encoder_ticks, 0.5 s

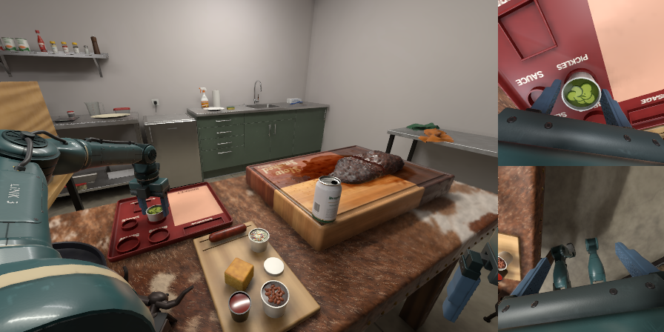R joints 104 35 -81 110 -73 101 -102, 390 -107 189, 0 0 -100, 0 -100 0, 110. L joints -32 108 4 64 118 -71 5, 370 663 39, 0 0 -100, 50 -87 0, 66. Torso joints 314. Base. Camera 103 56 454, 73 56 -39, 61 -80 0
3230,2442,1123,3296,1214,3203,883,110,1680,3272,2089,2773,3391,1237,2100,66,314,0,0,2048

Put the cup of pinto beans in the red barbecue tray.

3231,2441,1123,3295,1215,3203,883,110,1971,3308,1934,2978,3335,1173,2213,69,313,0,0,2048
